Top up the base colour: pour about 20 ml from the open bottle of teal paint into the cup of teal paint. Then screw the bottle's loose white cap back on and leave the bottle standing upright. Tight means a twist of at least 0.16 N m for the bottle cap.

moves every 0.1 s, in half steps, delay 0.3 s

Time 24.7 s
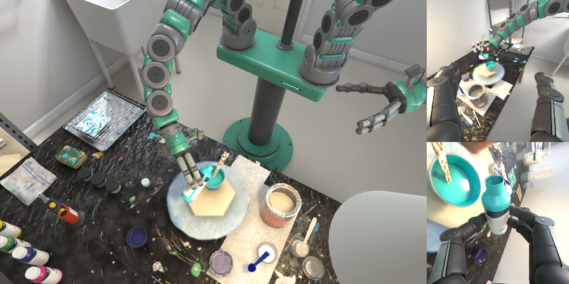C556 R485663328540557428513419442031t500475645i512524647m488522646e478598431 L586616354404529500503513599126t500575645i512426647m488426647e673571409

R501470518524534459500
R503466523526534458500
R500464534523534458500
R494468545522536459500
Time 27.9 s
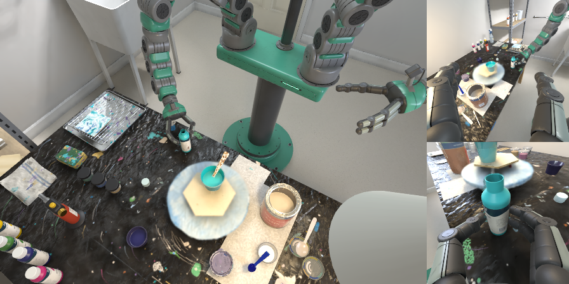C556 R469696389533542416407500463041t500470645i512529647m488527646e451606463 L586616354404529500503513599126t500575645i512426647m488426647e673571409

R499496504t500494500i500507500m500507500
R497490511i500506500m500506500 L499500501t500497500i500503500m500503500
R493482521 L491504503501500499500t500492500i500509500m500509500
R488474528 L480512505501502496500t500488500i500512500m500512500
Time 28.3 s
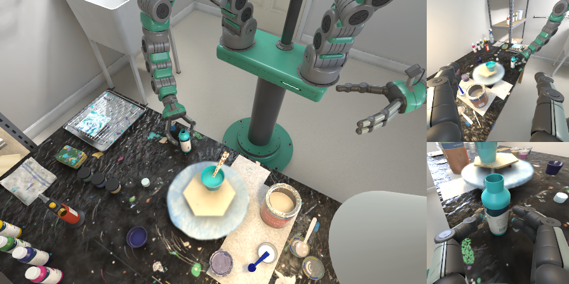C556 R469696389533542416407500463051t500465645i512533647m488533646e451606463 L586616354404529500503513599126t500575645i512426647m488426647e673571409

R483466534500498503500 L466520511503502492500t500489500i500511500m500511500
R478460532501494510500 L449528517503504489500t500491500i500511500m500511500
R476458521500488523500 L429540522504504484500t500493500i500511500m500511500
R472462505500482534500 L416548523504504482500t500495500i500511500m500511500
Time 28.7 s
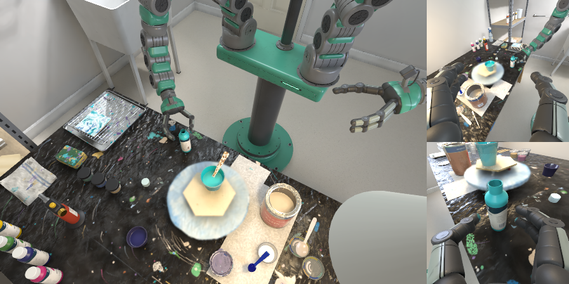C556 R467692393533543416407499463061t500460645i512538647m488538646e451602467 L583618355405531500504512599112t500566646i512436647m488436647e671571408

R468466487500476545500e537452478 L408552529504506479500t500495500i500511500m500511500
R463470471501470555500e546456464 L406554530506506477500t500494500i500504500m500504500
R462470459499466562500e547460457 L406554530506506480500t500492500i500504500m500504500
R462472456501462564500e547468457 L405556529504506484500t500492500i500502500m500502500
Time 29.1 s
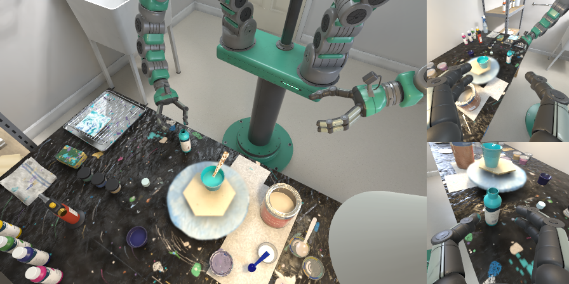C556 R462684397533549419413482454061t500460645i512539647m488539646e454592471 L567627360409541505509508599091t500557646i512448647m488448647e661568404

R462470453501458564500 L406562530504506490500t500497500i500506500m500506500
R461474454502456562500 L408566529503504494500t500502500i500502500m500502500
R461474454504454561500 L411568529504502501500t500498500
R462474453505452559500 L412570528503502506500t500491500i500506500m500506500
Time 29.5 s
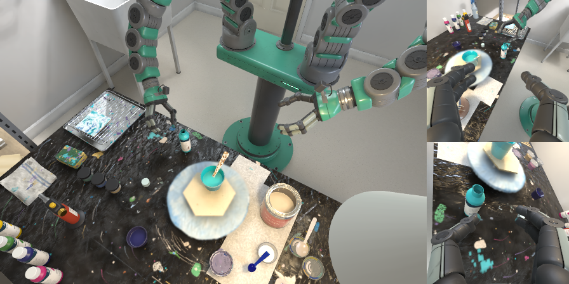C556 R454678389528563428444450434061t500460645i512539647m488539646e464583462 L547639366416553511515502599079t500549646i512453647m488453647e643566397

R464472454505450557500 L415570525501502510500t500498500i500499500m500499500
R464474454505448554500 L415572528501502513500t500497500i500502500m500502500
R468480456507446550500 L418572528501502513500t500502500i500496500m500496500
R469488457508446548500 L419570526501502513500e456604461
